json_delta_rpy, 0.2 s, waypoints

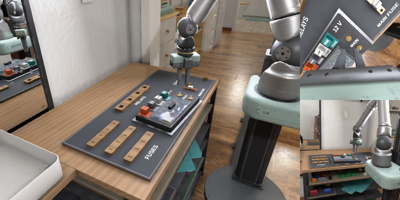R 112 -354 114, 0 0 -100, -66 75 0, 22. Base. Camera 948 -71 521, -77 -41 -49, -47 88 0

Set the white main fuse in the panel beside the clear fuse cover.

{"arm": {"position": {"x": -33.0, "y": -1.9, "z": -0.1}, "rotation": {"roll": 0.0, "pitch": -0.1, "yaw": 8.7}}, "base": {"forward": -0.1, "left": 0.0, "turn_left": 0.0}}
